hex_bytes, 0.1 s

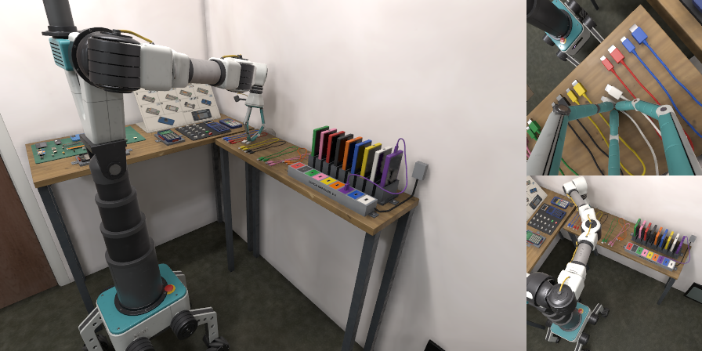R -57 490 1281, -13 97 -20, 51 24 82, 4, tips 0 -8 199, 8 5 198, -7 4 198. Base. Camera 1358, 0 47 88, 100 0 0

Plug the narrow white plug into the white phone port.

7FF80080E800800800FFF8007E480C81680880B7DF81280B800800800
